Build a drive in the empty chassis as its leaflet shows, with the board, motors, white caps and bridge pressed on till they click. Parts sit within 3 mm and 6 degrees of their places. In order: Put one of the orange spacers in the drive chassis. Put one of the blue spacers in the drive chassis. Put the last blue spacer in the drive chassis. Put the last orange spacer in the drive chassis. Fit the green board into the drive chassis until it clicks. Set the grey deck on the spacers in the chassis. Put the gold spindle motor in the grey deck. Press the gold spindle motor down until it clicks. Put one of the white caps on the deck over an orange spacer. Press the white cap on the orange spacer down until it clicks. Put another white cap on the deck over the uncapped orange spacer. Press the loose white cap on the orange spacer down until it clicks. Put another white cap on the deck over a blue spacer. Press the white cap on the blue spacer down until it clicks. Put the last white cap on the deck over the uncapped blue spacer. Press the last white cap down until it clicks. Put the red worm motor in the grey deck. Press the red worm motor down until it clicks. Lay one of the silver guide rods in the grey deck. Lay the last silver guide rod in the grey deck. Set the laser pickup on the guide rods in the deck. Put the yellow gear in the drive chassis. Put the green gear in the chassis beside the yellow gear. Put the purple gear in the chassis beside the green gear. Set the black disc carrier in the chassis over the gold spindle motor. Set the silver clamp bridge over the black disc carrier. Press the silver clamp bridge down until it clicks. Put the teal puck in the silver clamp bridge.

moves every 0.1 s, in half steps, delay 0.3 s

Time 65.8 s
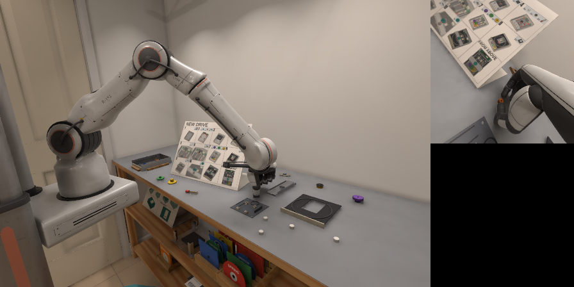C513 R536604459505597523522477595004t524548655i525585657m509562605r486557594l470555584e458478416

Rt500498499i500499499
Rt501501498i501497498m500500498r500500498l500500499
Rm500500495r500500496l501500496
Rt500503499i500496498r500500496
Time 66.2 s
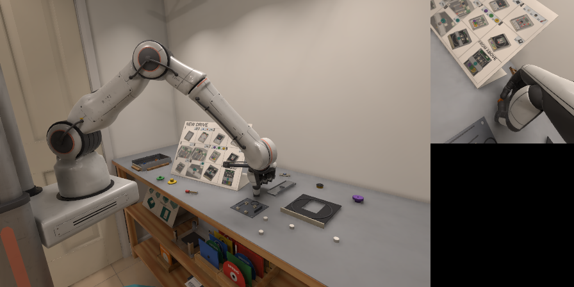C513 R536604459505597523522477595000t524552655i526580658m509562605r486557594l470555584e458478416

Rm500500495r500500496l501501496
Rm500500496r500500496l500501497
Rm500500496r500501496l500501497
Rm500501496l500501498
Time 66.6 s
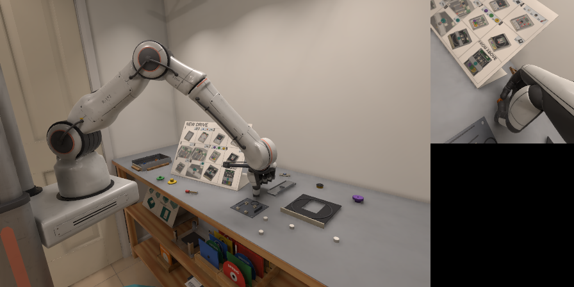C513 R536604459505597523522477595000t524551654i526580657m509562600r486557590l470556580e458478416

Rr499501498l500501498
R498484501
R498466501
R498444501
